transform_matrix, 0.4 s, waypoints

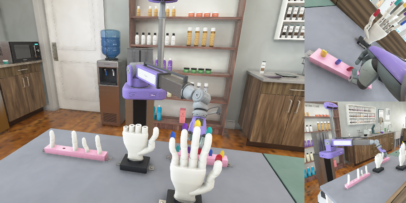R 771 305 869, 2 0 -100, 96 -29 2, 2, tips 18 33 104, 18 63 104, 6 36 87, -9 31 78, -18 32 70. Base. Camera 1468 64 1317, -95 3 -32, 2 100 3
matrix: 0.293 0.956 0.019 0.771 0.956 -0.293 -0.003 0.305 0.003 0.019 -1.000 0.869; gripper: 0.002; thumb: 0.018 0.033 0.104; index: 0.018 0.063 0.104; middle: 0.006 0.036 0.087; ring: -0.009 0.031 0.078; little: -0.018 0.032 0.070
base: 0.000 0.000 0.000

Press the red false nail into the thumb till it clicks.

matrix: 0.293 0.954 -0.063 0.771 0.956 -0.292 0.019 0.305 0.000 -0.066 -0.998 0.852; gripper: 0.001; thumb: 0.018 0.038 0.104; index: 0.018 0.059 0.103; ring: -0.009 0.032 0.078; little: -0.018 0.033 0.071
